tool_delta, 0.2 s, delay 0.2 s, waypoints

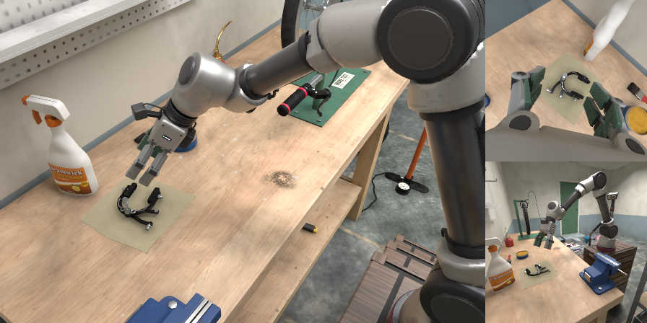R -206 583 649, -57 82 0, 6 5 100, 80. Camera 755, 0 67 75, 100 0 0

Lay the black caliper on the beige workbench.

R499501494501499500500
